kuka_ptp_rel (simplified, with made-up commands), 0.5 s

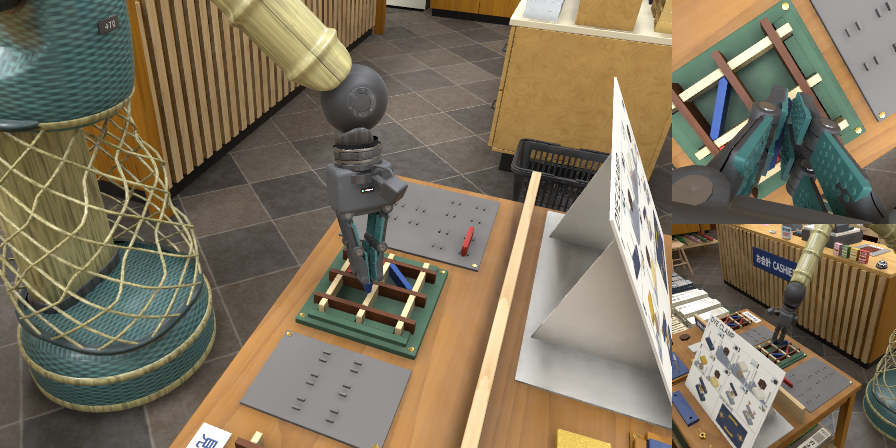R joints 126 19 13 86 -56 -41 84, 889 -352 68, 19 -22 -96, -77 -64 -1, 7. Torso joints 598. Camera 1062 -937 575, -28 76 -58, 93 36 2

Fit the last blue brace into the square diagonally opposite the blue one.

PTP_REL {A1 0.46, A2 2.07, A3 -0.02, A4 0.62, A5 -0.53, A6 0.33, A7 -4.51}
GRIP(0.1)
